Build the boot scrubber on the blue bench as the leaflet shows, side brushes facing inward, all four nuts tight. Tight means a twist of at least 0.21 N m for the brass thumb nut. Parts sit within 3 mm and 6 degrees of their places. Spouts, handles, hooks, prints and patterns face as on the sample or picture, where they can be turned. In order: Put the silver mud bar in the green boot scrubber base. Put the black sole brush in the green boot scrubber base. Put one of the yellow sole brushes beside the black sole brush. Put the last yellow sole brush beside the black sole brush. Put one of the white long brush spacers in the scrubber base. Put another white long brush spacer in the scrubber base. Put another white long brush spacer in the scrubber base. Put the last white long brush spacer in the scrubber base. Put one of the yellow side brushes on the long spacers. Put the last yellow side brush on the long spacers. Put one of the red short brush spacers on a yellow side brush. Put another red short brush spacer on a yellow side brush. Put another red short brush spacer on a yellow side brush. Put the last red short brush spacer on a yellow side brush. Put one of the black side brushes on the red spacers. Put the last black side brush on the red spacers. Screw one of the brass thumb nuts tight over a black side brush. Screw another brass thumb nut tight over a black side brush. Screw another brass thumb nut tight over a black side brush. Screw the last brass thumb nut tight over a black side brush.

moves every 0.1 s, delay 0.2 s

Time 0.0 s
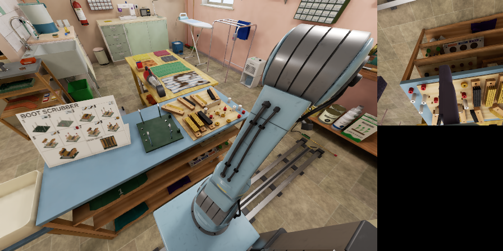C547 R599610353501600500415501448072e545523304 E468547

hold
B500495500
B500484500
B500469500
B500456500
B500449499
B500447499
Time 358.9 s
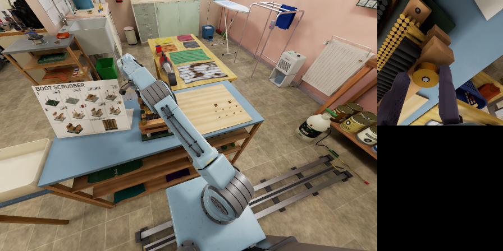C552 R426633415500600501405500532039e472579347 E481552

R501499492500450500500
R502500492500449500500
R504500492501448500500
R505500493501449500500
R507500495500449500500
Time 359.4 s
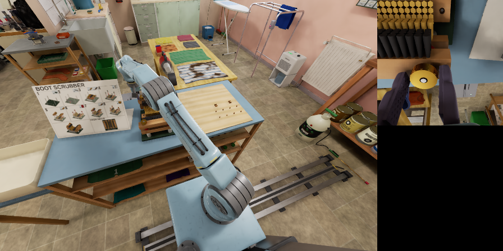C552 R426634411500600501416500446039e474575347 E481552

R507500496500448500500
R508500498500448500500
R508499499500449500500
R509500501500449500500
R508500503500448500500
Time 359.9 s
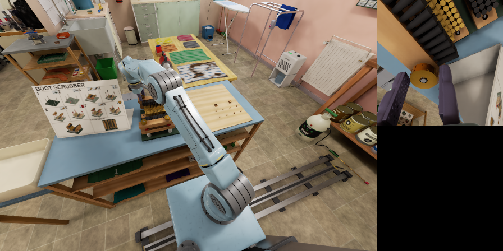C552 R429634409500600501498501400039e481568347 E481552

R507500504500449500500
R506500505500451500500
R504500505500460500500
R501500505500470500500
R498500504500484500500
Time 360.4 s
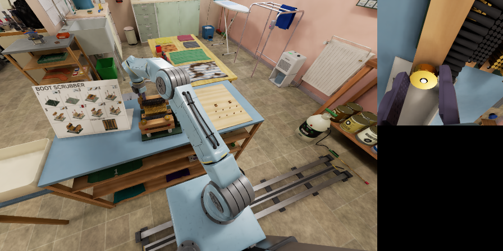C552 R433634411500600501580501440039e487567351 E481552

R498500502500496500461
R498500501500500500500
hold
hold
hold
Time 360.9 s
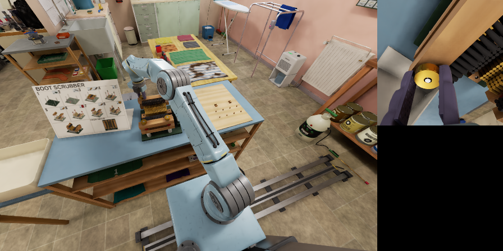C552 R433634413500600501590500457027e487569353 E481552

hold
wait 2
R499500499500511500500
R498500498500524500500
R497500497500537500500
R496500496500547500500
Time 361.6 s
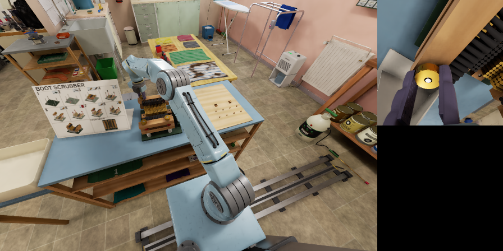C552 R433634412500600501585500447027e487569353 E481552

R494500497500551500500
R494500498500552500500
R494500500500551500500
R494500501500551500500
R494500502500552500500
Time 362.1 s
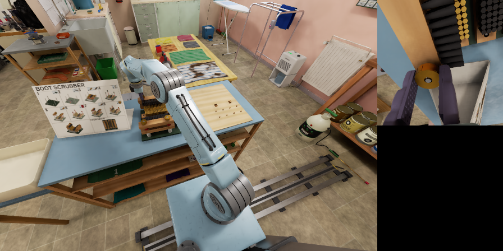C552 R430634411500600501520501402027e482569349 E481552

R494500503500552500500
R495500504500551500500
R496500505500551500500
R497500506500552500500
R498500507500552500500
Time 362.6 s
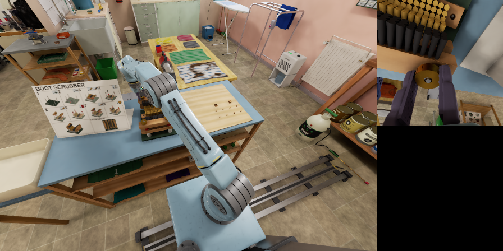C552 R427634411500600501423501436027e477572347 E481552

R499500507500551500500
R500500507500550500500
R501500506500541500500
R501500505500529500500
R501500503500515500500
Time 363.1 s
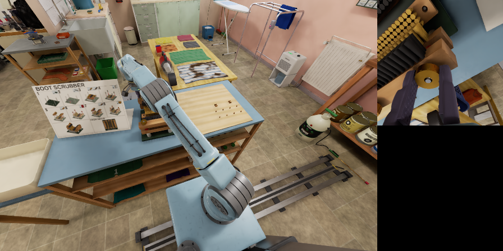C552 R426634414500600501402500518027e473577347 E481552

hold
hold
R500500501500500500512
hold
hold
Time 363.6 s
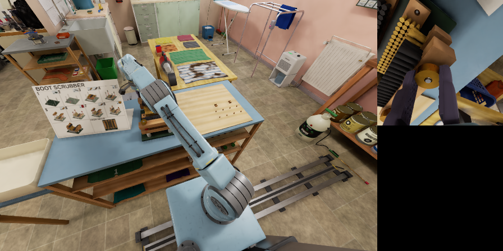C552 R426634415500600501410500544027e472578347 E481552

hold
R500500500500498500500
R497500500500489500500
R495500499500477500500
R496501496500464500500
